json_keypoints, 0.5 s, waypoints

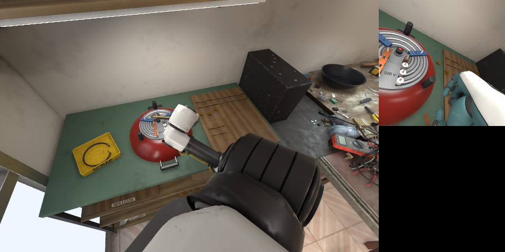R 323 -390 168, -3 0 -100, 54 -84 -1, 14, tips 17 26 107, 17 68 108, 7 43 74, -10 40 66, -22 39 60. Base. Head -51 51. Camera 38 -64 732, 40 -49 -78, -78 -63 0
{"arm": {"points": [326.7, -389.3, 287.6, 314.0, -375.2, 167.9, 332.3, -404.1, 167.4], "thumb": [17.1, 26.3, 106.6], "index": [17.3, 67.9, 107.7], "middle": [6.5, 43.2, 73.9], "ring": [-10.0, 39.7, 66.2], "little": [-21.7, 39.1, 59.8]}, "base": [0.0, 0.0, 0.000], "head": [-0.890, 0.888]}

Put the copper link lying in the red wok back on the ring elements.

{"arm": {"points": [277.7, -404.3, 202.4, 276.5, -392.9, 81.7, 275.0, -427.5, 83.5], "thumb": [16.3, 26.3, 106.3], "index": [17.2, 68.3, 107.6], "middle": [6.5, 43.3, 73.3], "little": [-21.5, 39.2, 59.8]}, "base": [0.1, -0.2, 0.000]}
